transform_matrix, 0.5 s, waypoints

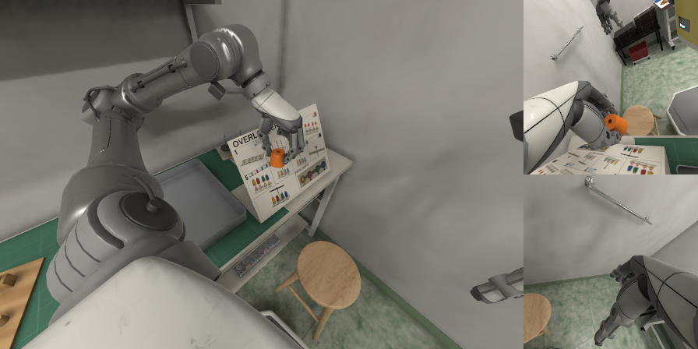R 349 -161 323, 0 0 -100, 54 -84 0, 104, tips 9 -10 133, 25 112 135, 7 113 135, -11 113 131. L 416 237 282, 0 1 -100, -28 96 0, 28, tips 15 -27 134, 26 -72 136, 7 -71 135, -11 -47 60. Base. Camera 118 53 552, 56 45 -70, 62 -78 0
right matrix: 0.842 0.539 0.003 0.349 0.539 -0.842 0.000 -0.161 0.002 0.001 -1.000 0.323; gripper: 0.104; thumb: 0.009 -0.010 0.133; index: 0.025 0.112 0.135; middle: 0.007 0.113 0.135; ring: -0.011 0.113 0.131
left matrix: -0.961 -0.276 0.001 0.416 -0.276 0.961 0.005 0.237 -0.003 0.005 -1.000 0.282; gripper: 0.028; thumb: 0.015 -0.027 0.134; index: 0.026 -0.072 0.136; middle: 0.007 -0.071 0.135; ring: -0.011 -0.047 0.060
base: 0.000 0.000 0.000

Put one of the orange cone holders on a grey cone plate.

right matrix: 0.842 0.540 0.003 0.349 0.540 -0.842 0.000 -0.162 0.002 0.001 -1.000 0.323
left matrix: -0.961 -0.276 -0.003 0.416 -0.276 0.961 0.001 0.238 0.002 0.002 -1.000 0.282; gripper: 0.014; thumb: 0.012 -0.043 0.130; index: 0.024 -0.062 0.133; middle: 0.007 -0.066 0.133
base: 0.018 0.006 -0.151
